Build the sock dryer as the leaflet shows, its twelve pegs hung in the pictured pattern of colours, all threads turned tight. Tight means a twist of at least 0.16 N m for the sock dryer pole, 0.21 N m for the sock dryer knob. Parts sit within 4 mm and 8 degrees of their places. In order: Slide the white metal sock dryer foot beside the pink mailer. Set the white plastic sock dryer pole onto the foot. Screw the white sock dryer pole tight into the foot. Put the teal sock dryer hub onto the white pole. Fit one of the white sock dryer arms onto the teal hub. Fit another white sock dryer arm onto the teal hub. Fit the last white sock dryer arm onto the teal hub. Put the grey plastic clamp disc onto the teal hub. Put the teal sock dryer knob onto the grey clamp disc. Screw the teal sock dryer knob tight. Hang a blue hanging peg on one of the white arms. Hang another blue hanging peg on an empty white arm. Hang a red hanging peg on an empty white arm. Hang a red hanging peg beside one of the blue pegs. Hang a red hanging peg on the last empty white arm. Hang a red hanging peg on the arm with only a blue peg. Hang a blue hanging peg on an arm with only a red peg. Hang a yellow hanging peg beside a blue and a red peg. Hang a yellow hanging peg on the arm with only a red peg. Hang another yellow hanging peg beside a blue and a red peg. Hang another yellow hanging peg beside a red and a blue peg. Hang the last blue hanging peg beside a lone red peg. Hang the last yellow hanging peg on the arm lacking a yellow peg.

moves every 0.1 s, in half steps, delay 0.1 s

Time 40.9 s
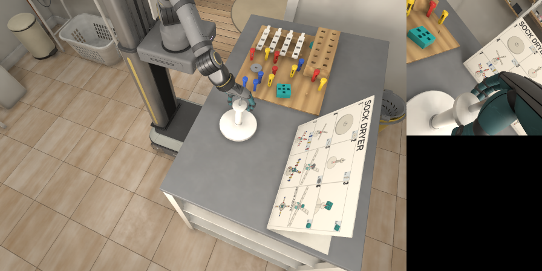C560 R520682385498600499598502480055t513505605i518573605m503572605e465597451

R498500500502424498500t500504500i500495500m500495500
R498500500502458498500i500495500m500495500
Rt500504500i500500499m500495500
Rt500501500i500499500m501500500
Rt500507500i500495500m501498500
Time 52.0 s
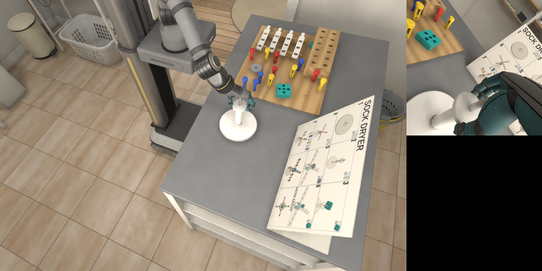C560 R519682385499600500595501469045t513510604i518569605m503567605e463598449

R500498500498614500500
R502498500498598500500
R502498500498590498500
R504498500500588498500e581504558
R504498500500590500500
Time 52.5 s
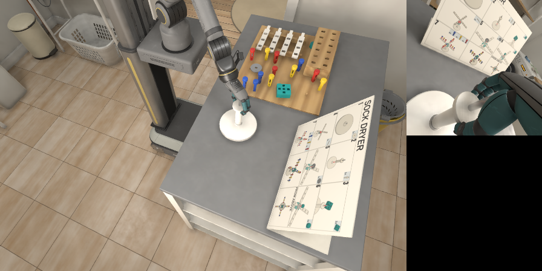C560 R519683385500600501547501412045t513511604i518569605m503567605e473593463

R504498498500596502500e595526553
R502498498498610504500
R502496498496622504500
R502496498496632504500
R504496498498636504500
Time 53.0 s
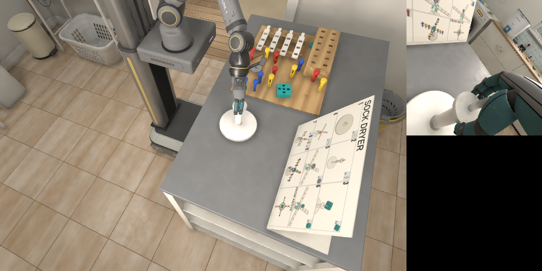C560 R519683385501600501474502403045t512510604i518569605m503567605e492599474

R504496498500638502500
R504496498500632502500
R502498498500612502500
R502498500500584502500t503512499i499494500m500495499
Rt501503500i500499500m500499500
